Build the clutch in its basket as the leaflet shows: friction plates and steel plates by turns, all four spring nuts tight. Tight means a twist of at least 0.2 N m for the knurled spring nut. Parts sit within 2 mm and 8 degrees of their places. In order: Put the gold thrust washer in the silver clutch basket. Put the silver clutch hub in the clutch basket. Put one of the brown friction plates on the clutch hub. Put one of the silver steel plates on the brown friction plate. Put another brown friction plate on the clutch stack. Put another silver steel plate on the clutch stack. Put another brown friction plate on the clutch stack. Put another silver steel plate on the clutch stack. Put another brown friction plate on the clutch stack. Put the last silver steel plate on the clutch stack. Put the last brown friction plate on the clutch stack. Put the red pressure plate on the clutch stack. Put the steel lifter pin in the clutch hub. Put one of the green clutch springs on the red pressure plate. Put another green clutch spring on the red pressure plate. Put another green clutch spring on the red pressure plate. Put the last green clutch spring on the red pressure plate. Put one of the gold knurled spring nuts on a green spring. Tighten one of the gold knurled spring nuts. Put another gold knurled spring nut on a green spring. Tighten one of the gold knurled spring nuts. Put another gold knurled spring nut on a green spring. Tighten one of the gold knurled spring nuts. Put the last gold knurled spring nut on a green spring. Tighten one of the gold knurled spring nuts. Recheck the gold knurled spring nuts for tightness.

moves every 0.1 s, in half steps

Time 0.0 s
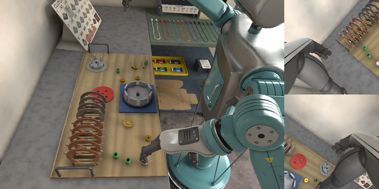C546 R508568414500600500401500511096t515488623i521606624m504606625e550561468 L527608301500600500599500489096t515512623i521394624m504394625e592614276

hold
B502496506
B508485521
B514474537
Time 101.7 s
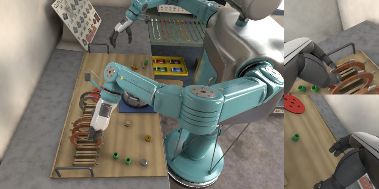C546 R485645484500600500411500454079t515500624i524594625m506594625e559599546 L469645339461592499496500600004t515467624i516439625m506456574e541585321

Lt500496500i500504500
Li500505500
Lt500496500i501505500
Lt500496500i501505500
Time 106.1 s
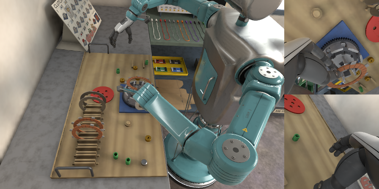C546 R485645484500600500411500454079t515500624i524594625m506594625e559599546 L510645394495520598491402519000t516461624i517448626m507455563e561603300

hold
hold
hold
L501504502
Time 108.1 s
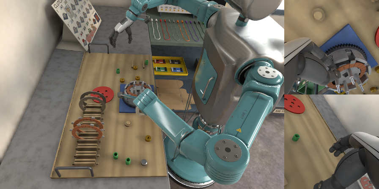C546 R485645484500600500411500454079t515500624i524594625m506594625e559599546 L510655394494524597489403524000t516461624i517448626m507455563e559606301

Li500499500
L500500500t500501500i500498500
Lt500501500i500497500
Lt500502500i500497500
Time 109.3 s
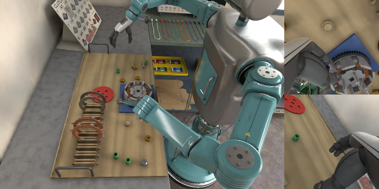C546 R485645484500600500411500454079t515500624i524594625m506594625e559599546 L511654385494524597489403523004t516466624i515437625m507456568e564606297

Li500502501m500502504
hold
Lm500500502
L500490497m500499502
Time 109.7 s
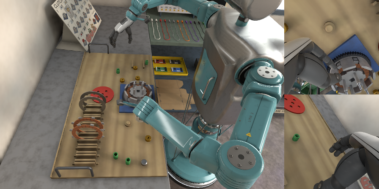C546 R485645484500600500411500454079t515500624i524594625m506594625e559599546 L510654385494524597489403524003t515467624i516439626m507458572e565606297

L501474494
L497456493496500501500
L492438491491500502500m500499501e497466500
L482436491483500501500
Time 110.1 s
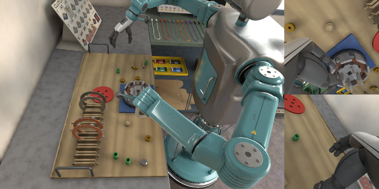C546 R485645484500600500411500454079t515500624i524594625m506594625e559599546 L509643383493529596490405528004t515467624i516439626m507457573e565602297

L471446495474500503500
L462458500467500504500
L457468501463500504500m499500501
L456478502460498504500
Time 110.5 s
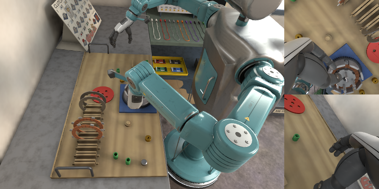C546 R485645484500600500411500454079t515500624i524594625m506594625e559599546 L501636382492552585492414551004t515467624i516439626m506457574e556593303

L454486504460498504500
L455492505461498506500
L455494505461500506500
L455496505461500506500e457462565
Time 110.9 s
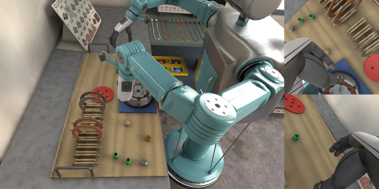C546 R485645484500600500411500454079t515500624i524594625m506594625e559599546 L491635382490574567494432574004t515467624i516439626m506457574e546586315

L455496505461498506500
L455496505461498506500
L455496505460498504500
L457498504460498504500
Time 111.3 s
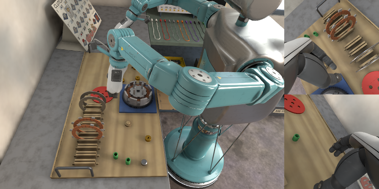C546 R485645484500600500411500454079t515500624i524594625m506594625e559599546 L481635382487590542495457590004t515467624i516439626m506457574e537580331

L457500507461500506500
L457500507461500506500
L455500505461498506500
L455504505464498506500
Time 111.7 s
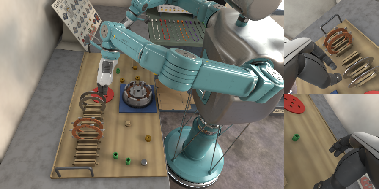C546 R485645484500600500411500454079t515500624i524594625m506594625e559599546 L472635382484597515495484599004t515467624i516439626m506457574e532578349

L460512504467500506500
L470518504473500504500
L481522502484500503500
L490518500
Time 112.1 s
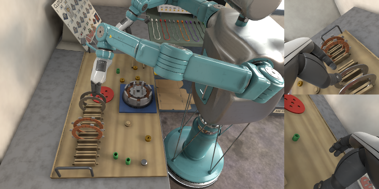C546 R485645485500600500411500454079t515500624i524594625m506594625e559599546 L466639382482598499495500600004t515467624i516439626m506457574e530583362

L497510500498500501500
hold
hold
hold
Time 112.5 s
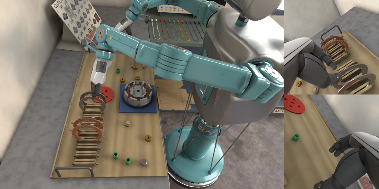C546 R485645484500600500411500454079t515500624i524594625m506594625e559599546 L466639382481598499495500600004t515467624i516439626m506457574e530584363

L496506498
L495512497
L495520497
L496526498e498508507
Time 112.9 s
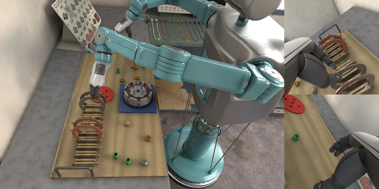C546 R485645484500600500411500454079t515500624i524594625m506594625e559599546 L465642382481598499495500600004t515467624i516439626m506457574e529585363

L496522498
L497514500
L498508501
hold
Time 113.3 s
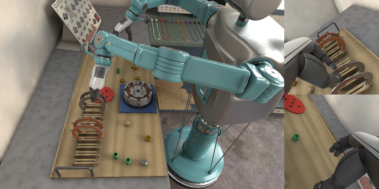C546 R485645484500600500411500454079t515500624i524594625m506594625e559599546 L464645382481598499495500600004t515467624i516439626m506457574e529586364

hold
Lt500498500i500504500
Lt500496500i501506500
Li501506500
Lt500496500i501506499
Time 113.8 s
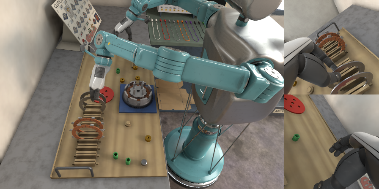C546 R485645484500600500411500454079t515500624i524594625m506594625e559599546 L464645382481598499495500600000t516464624i516444626m506457574e529586364

Lt499497500i500506499
Lt499497500
Lt500501500i499500500
Lt501496499i501503499m500500499
Lt501492497i501507497m501500497
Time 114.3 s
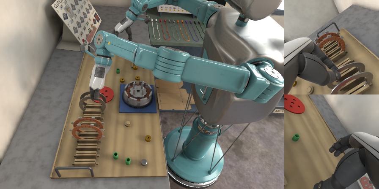C546 R485645484500600500411500454079t515500624i524594625m506594625e559599546 L464645382481598499495500600000t515462624i517448625m506457574e529586364

Lt501490497i502509497
Lm500500497
L500498500m500500497
L500488500i501509496m500500497
L500476500m500500497
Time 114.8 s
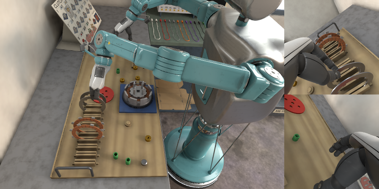C546 R485645484500600500411500454079t515500624i524594625m506594625e559599546 L464644382481598499495500600000t516461624i517448625m506457569e529586364

L504454499
L510434500i501508497m500500497
L521416501
L531408501m500500497
